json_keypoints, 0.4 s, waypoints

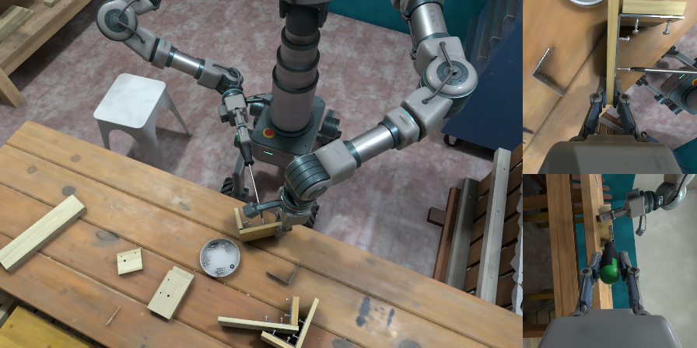R 445 -18 798, 84 55 -1, 5 -6 100, 30. L 628 136 778, 9 -15 -98, -84 -54 0, 8. Base. Camera 962 191 1574, -49 -15 -86, -33 94 2
{"right": {"points": [344.7, -83.7, 799.3, 443.8, -16.4, 773.4, 446.3, -19.6, 823.5]}, "left": {"points": [616.7, 153.6, 896.0, 616.3, 128.7, 777.8, 639.6, 143.7, 777.8]}, "base": [0.0, 0.0, 0.000]}

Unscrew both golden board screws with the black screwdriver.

{"right": {"points": [349.1, -82.8, 798.4, 451.2, -19.5, 789.9, 446.5, -12.7, 808.1]}, "left": {"points": [614.0, 150.7, 895.6, 616.2, 128.0, 777.4, 633.2, 138.5, 777.4]}, "base": [0.0, -0.1, 0.000]}
